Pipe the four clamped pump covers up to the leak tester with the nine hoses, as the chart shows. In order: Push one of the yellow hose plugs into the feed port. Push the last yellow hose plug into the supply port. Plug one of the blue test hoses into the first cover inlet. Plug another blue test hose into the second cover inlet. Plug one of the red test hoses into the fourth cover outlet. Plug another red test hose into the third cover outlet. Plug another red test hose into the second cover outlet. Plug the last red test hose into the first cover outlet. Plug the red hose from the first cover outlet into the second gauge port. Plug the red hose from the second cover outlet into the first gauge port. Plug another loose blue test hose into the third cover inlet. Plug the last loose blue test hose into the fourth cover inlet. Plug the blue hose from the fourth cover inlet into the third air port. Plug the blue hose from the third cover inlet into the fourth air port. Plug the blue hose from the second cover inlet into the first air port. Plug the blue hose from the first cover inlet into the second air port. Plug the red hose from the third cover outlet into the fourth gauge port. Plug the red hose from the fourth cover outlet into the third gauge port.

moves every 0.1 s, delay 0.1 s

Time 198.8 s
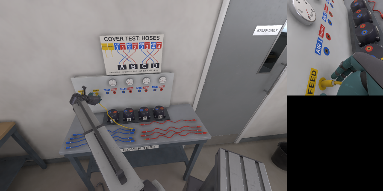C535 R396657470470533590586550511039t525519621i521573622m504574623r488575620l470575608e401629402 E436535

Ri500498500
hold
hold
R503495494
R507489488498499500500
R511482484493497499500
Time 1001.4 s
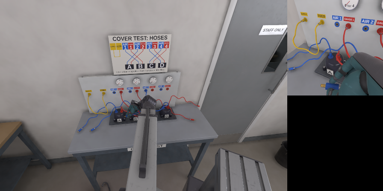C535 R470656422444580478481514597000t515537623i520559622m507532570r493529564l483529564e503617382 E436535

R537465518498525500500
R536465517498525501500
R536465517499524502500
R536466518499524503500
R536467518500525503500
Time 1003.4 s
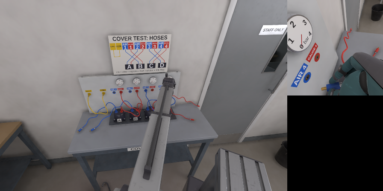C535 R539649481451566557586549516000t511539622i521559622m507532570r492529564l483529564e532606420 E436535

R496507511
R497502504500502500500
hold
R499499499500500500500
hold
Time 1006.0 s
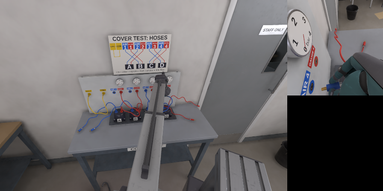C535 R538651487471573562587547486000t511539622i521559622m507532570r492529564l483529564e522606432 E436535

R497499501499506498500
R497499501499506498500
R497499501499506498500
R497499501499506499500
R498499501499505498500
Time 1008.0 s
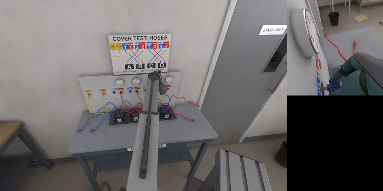C535 R537652493491576564584541463000t510539621i521559622m507532570r492529564l483529564e513606444 E436535

hold
R498500502
R497500503
R497500504
R497500505
R497500505
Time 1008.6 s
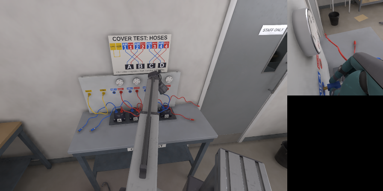C535 R536652494491576564584541463000t510541621i521560622m507532570r492529564l483529564e513606445 E436535

R496500505
hold
hold
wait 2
R496501504
R495501504
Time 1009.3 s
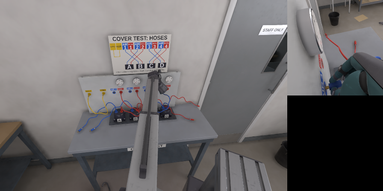C535 R536651495492576564584541463000t509543620i521561622m507532570r492529564l483529564e512606446 E436535

R495501505
hold
R496501505
hold
R496501504
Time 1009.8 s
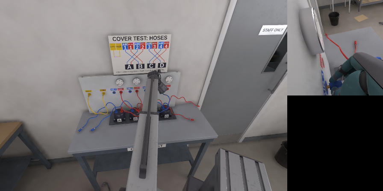C535 R536651496492576564584541463000t508544620i521561622m507533570r492529564l483529564e512606447 E436535

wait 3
R496501504
hold
R495501505
R495501506
hold
hold
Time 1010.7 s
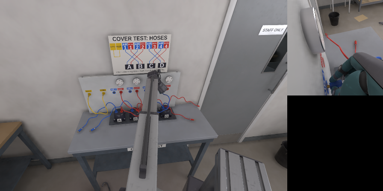C535 R535651496492576564584540463000t508544619i521562623m507533570r492529564l483529564e511606447 E436535

R496502505
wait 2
Rt505508497i499489497r500500499l500500501
R496502504t500499500i499500500r500500501l501500500
Ri500501500r499500500l501500500
Rr499500500l501500500
Rt501499500i501499500r500500499
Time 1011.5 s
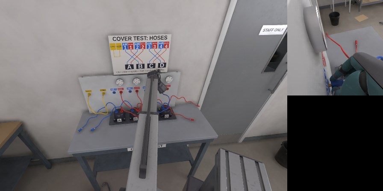C535 R535652497492576564584541463000t508543619i521566623m507533570r492529564l482529564e511606447 E436535

R498499500t500499500i500499500
Rt500496500i500501500l501500500
hold
Rt500496500
Ri501500499
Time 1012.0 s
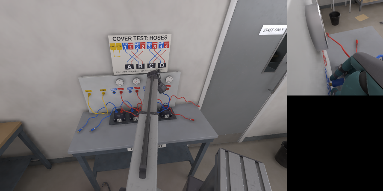C535 R535652497491576564584541463000t508541619i522567623m507532570r493529564l482528564e511606447 E436535

hold
R499499499
R499499498t501498501
hold
R499498498t500500501i499500501
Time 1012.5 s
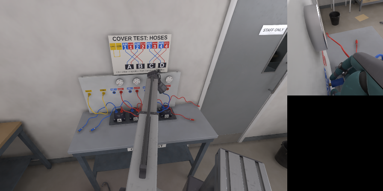C535 R535652496491576564584541463000t508539619i523567622m507532570r493529564l482528564e512606447 E436535

R500495497t500501500
R502491496
R505486494m500500501r500500501l500500501
R506484493t503494502i497502500m500501508r499501507l500502503
R507483493t505490502i496503500m500501511r499500506l501502504
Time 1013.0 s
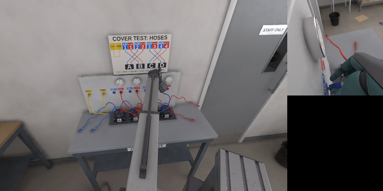C535 R537648494491576564584541463000t508539619i522567623m507532571r493529564l482528564e513603445 E436535

R505487495i496503500m499503512
R502493498t504494501i497501500m499503509r499501507l501501502
Rt502497501i497499500m499503506
Rt502498501r499502506l501501501
Ri499498500m500501502l501501501
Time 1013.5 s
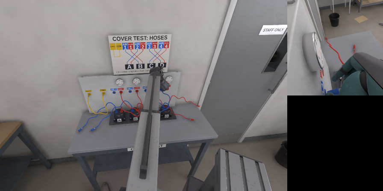C535 R539643493491576564584541463009t514529622i516569623m506536585r492530575l482530568e515599444 E436535

R498499499t507498500i505500500m500498506r499500508l502499505
Ri506500500m500505511r499504512l502500506
Rm499512515r498510516l497507513
Ri502499499m499514515r498511515l497508513
Rt502499501i500499500m499515514r499513514l497509513
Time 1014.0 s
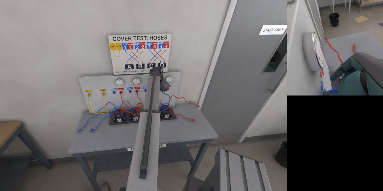C535 R539643493491576564584541463014t520527622i521568623m506543599r490537590l481533578e515599444 E436535

Rt503499501m499517512r499515513l499508510
Rt504499501m499515510r499517512l499507508
Rt505498501m499512508r499514509l499507507
Rt505498500m500508506r499510507l499505506
Rt505497500m500506505r500507506l499505505
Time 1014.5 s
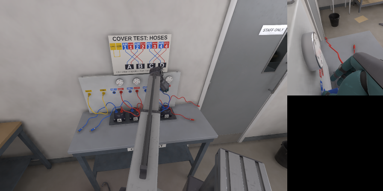C535 R539643493491576564584541463023t521527623i521567623m504563615r488557608l479544592e515599444 E436535

Rt505496499m500506505r500506505l500504504
Rm500506504r500506505l500504504
Rt504495499m500505503r500507504l500504504
R498501499502499500500t502494500r500507504l499504504
R498504497506497500500t500494501r500507503l499505503
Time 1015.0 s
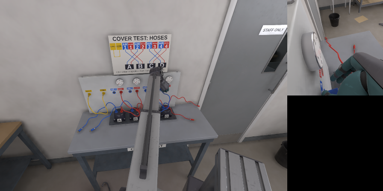C535 R539643493491576565584541464029t523527621i521567623m504573622r488568617l478551600e515599444 E436535

R498507494510495501500t497495502l499506503
R498508492512493501500t495498502l499506503
R498509490513493501500t497503501
R498509490514493501500t500505500l499504502
R498509490514494500500l499505502
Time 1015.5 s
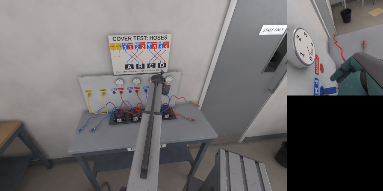C535 R538647490483562577586548481033t520523623i521567623m504574623r488574619l476559605e517606431 E436535

R498509490514494500500l499505502
R497509491512495501500l499505501
R497508494510496501500l499506501
R497508497509496500500l499506501
R496507499508496500500
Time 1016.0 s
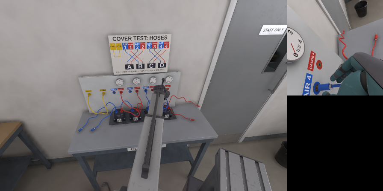C535 R537651487474544586586550500030t521526623i521567623m504574623r488574619l474567607e519617417 E436535

R495506500508497500500l499505500
R495507500508497501500l499506500
R496505500506498501500
hold
hold
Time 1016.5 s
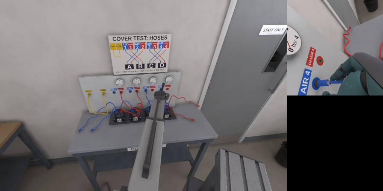C535 R536654487470532590586550511029t521526623i521567623m504574623r488574619l473576607e520625413 E436535

hold
R500501499
R501502499
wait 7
Rt500504500i500497500
Rt501518497i500483496
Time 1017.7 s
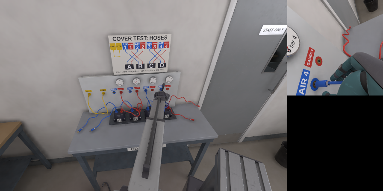C535 R536655486470533590586550511029t521526623i521567623m504574623r488574619l473576607e521626412 E436535

Ri500483496
hold
Rt500506499
hold
hold
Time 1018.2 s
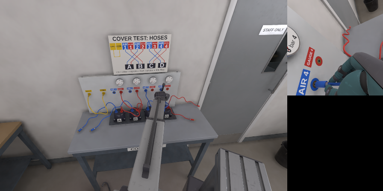C535 R536655486470533590586551511011t522540621i521558622m504574623r488574619l473576607e521626412 E436535

hold
hold
R499499502
R499499504
R498498505
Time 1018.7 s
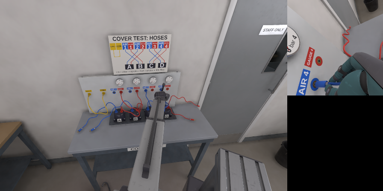C535 R536655487470533590586551511011t522540621i521558622m504574623r488574619l473576607e521626413 E436535

R498497507
R497498509
R497499510t501507498
R496500510t501511497i500486495
R496500511t501514495i499481492
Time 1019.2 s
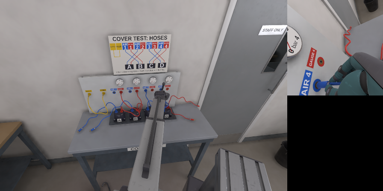C535 R536654489470533590586551510011t521540621i521558622m504574623r488574619l473576607e521626415 E436535

R496501511t501518493i499480492
R497501511t500522490i497479491
Rt500527486
Rt502530483
hold
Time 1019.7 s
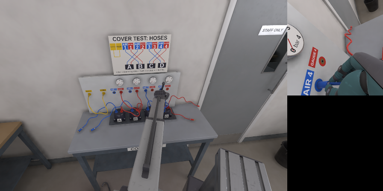C535 R536654490470533590586551510010t523541621i523557622m504574623r488574619l473576607e521626417 E436535

Rt498506498i496490496
Rt501494499i498502500
Rt503481499i500510501
Rt508482497i504510501
Rt509486496i507509500
Rt499492500i503507500
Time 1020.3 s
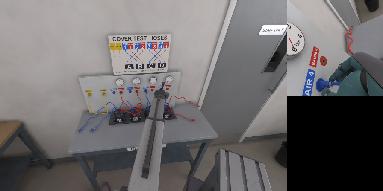C535 R536654491470532590586550511027t526527620i523565622m504574623r488574619l473576607e521626417 E436535

Rt494501503i498503501
Rt493504504i495500501
Rt495506503i495497501
hold
hold
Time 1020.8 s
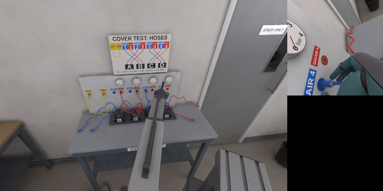C535 R536654491470532590586551511032t523525622i523569623m504574623r488574619l473576607e521626417 E436535

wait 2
Ri500501500
R499499499
R502494493i499500500
R507488487498499499500
R512481484493497498500
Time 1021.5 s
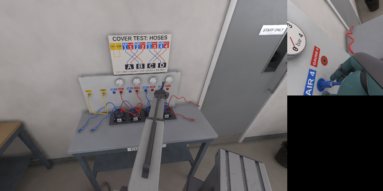C535 R536653490470532590586550511030t522527623i521568623m504574623r488574619l473576607e521625416 E436535

R514476483488494498500
R515474483487492498500i501501500
R513477486488492499500
R508486492492495499500
R502494497
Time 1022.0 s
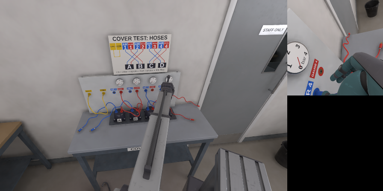C535 R543643482462549579586550511030t522527623i521568623m504574623r488574619l473576607e531609413 E436535

Rl500501500
hold
R499497498t493502499i495499499m501478488r500478491l503487499
R500490492501498498500t494504499i494495499m502462464r503457459l508465485
R499482485502495497500t495510497i496489498l510460463
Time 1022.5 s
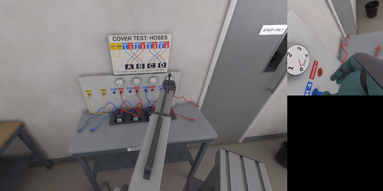C535 R544641481460551576586550511023t519528622i519568623m505563618r488566617l473568608e532607413 E436535

R493477474501490494500t498501500i498501500m501483475
R484474462500486492500t500512497i501490498
R468482456499482492500t499495501i499505500r501493487l500498493
R452497463499479492500r500499497l500500498
R445505467499477492500r500499498
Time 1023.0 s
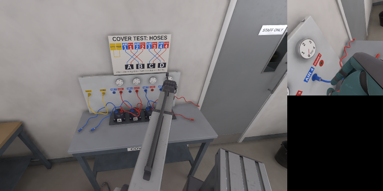C535 R537633468452554569587541528000t516536620i516559622m506536587r491532580l482532571e529601399 E436535

R444505466499477492500
R444504466500476492500
R442503468501475491500
R439503475502472491500l500500501
R436503483502470491500
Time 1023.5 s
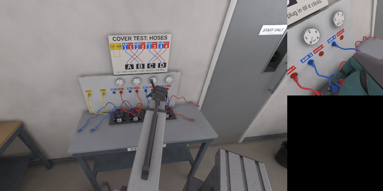C535 R505635447436564543571527566008t515528622i515566623m506536587r491532579l482533570e515602382 E436535

R436509490502470491500
R437516494502471492500
R439520492501473494500
R440521487501474495500
R441520480502474496500
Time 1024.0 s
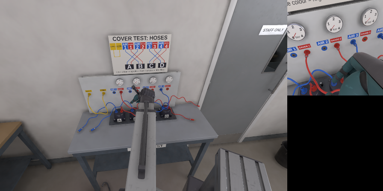C535 R473642440433573510532516593008t515528622i515566623m506536587r491532579l482532570e500606383 E436535

R442519476503475496500
R444519473504475496500
R445520471504475497500
R446524472503475498500
R446527475503476498500
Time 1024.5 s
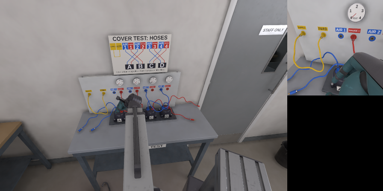C535 R445653426439578486489509599008t515528622i515566623m506536587r491532579l482532570e485614381 E436535

R445528478504475499500
R444529480504474499500
R446531484504475500500
R450534486504476501500
R460540487503479501500
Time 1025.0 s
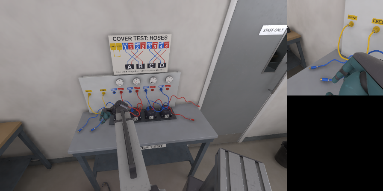C535 R420666415450581469450503587008t515528622i515566623m506536587r491532579l482532570e468625384 E436535

R468545489502482501500
R473548494501485501500
R475546503500487501500
R481534522500492500500
R486520541500497500500
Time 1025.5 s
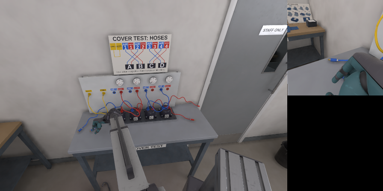C535 R403697408462581456424499565008t515528622i515566623m506536587r491532579l482532570e454651390 E436535

R491508549
R494501547501501500500
R497497536502501500500
R498496525502501501500
R499497513
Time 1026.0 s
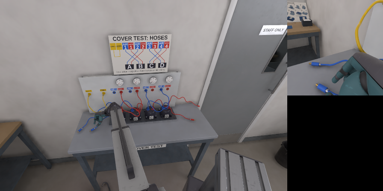C535 R399699430462582457423498564008t515528622i515566623m506536587r491532579l482532570e449656412 E436535

hold
hold
R499500500
hold
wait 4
R496505496501503498500
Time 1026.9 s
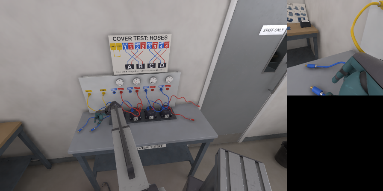C535 R399699432461582458424497565008t515528622i515566623m506536587r491532579l482532570e450656415 E436535

R492509492502506496500
R489512488502509495500
R488514487503510495500
R488516488503508496500
R491516491502506497500
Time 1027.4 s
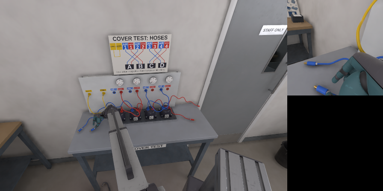C535 R396703429461585463430499572008t515528622i515566623m506536587r491532579l482532570e445657405 E436535

R494515495
R497512497
R498508499
hold
hold
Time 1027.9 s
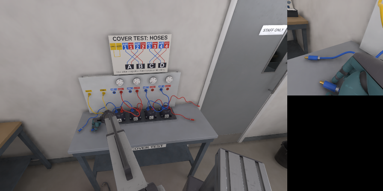C535 R393710426462587468436500576008t515528622i515566623m506536587r491532579l482532570e442662401 E436535

hold
hold
R499502500499500502500
R499502500497500503500t500500501
R500503501497500504500
R499503501497500505500
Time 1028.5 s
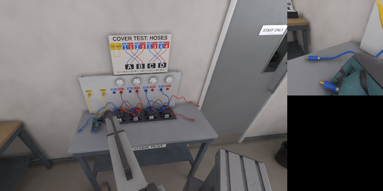C535 R394704429460585467436500577007t515529622i515566623m506536587r491532579l482532570e443657404 E436535

R499504501497500505500
R499504501497499505500t498499500
R499504500497499504500
R499504500497500504500t497499500
R499504500t496499501
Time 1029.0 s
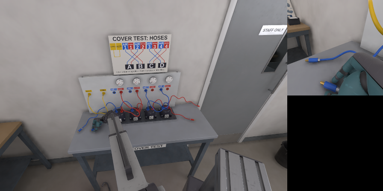C535 R394704430454580462436499576007t517529622i515566623m506536587r491532579l482532570e446660407 E436535

Rt495498501
hold
Rt494498500
Rt495500500i500498500
R499503500500500501500t497504500i501495499
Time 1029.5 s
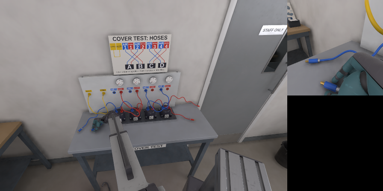C535 R394704430452578460436499577007t517529622i515566623m506536587r491532579l482532570e446661408 E436535

R499502500499500502500
hold
Rt498505500i500502501
R499503500i499504501
Rt497505500i499503501
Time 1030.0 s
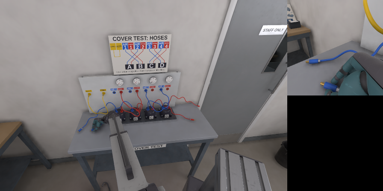C535 R394704429450577459436499577001t518533622i516563622m506536587r491532579l482532570e447661408 E436535

Rt497504500i500499500
Rt496505500i500496500
Ri501495499
Rt496501500i500499500
Rt497509496i501491498m500499499r500499497l500500499
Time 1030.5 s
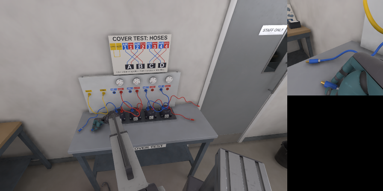C535 R394705429450577459436499577000t519537623i516562622m506536587r491532579l482532570e447662408 E436535

Rt499518492i503482495m501498496r501499496l501499496
Rt499525488i504475492
Rm500498496r501499496l502499496
Rt499524488i503476491m500498496r500499496l502500496
Rt500525488i500476491m500498496r500499496l501499496
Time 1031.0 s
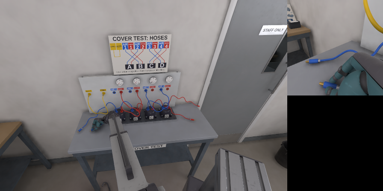C535 R394705429450577460436499577000t519538622i521559622m506534582r492530575l483531566e447662408 E436535

Rt500526488m500499496r500499496l501499496
Rm500499496r500499496l500499496
Rt500526488i504477491m500499496
R499502500501500499500t499519492i503483495m501500500r500500499l500500501
R499501500501500498500t497505497i501495499m500502506r500501503l500501505
Rt496494499i498504500m500503509r499502506l499501505
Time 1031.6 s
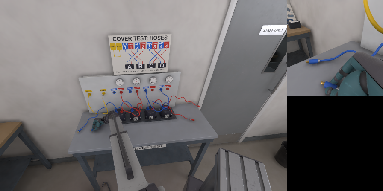C535 R394705429450577460436499577000t519538622i517559622m507532576r492529570l484530560e447661408 E436535

Rt496493500i498505501m499503508r499502506l499502509
Rt496493500i499505501m499503505r499501503
R500502500t495494500r500501503
R500503500t495494500i500501500m500501501r500500501
Rt495494501
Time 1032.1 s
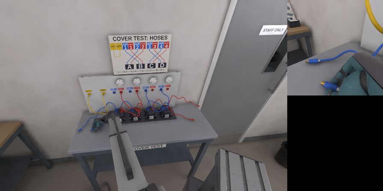C535 R393711426452578460436499576002t518533621i515565623m506536586r491531578l482532569e446667404 E436535

Rt495494502
R499504500t498507498i501490498m500499499r500499498
Rt501526489i505471490m500498496r500499496l500500497
Rt504541474i509456476l501499496
R499503500t505540473i510458474m500498496r500499496
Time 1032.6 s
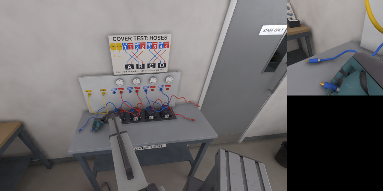C535 R394705429451578460436499577000t518535620i516559621m506536585r491531578l482532569e446661408 E436535

Rt504536479i508464480m500498496r500499496l502500496
Rt502529486i506470486m500498496r500499496l502500496
R499503500499499501500t500522491i504477491m501499496r500499496
Rt500521492i504479492m501499496r500499496l500499496
Rt499519493i503480493m501499496r500499496l500499496
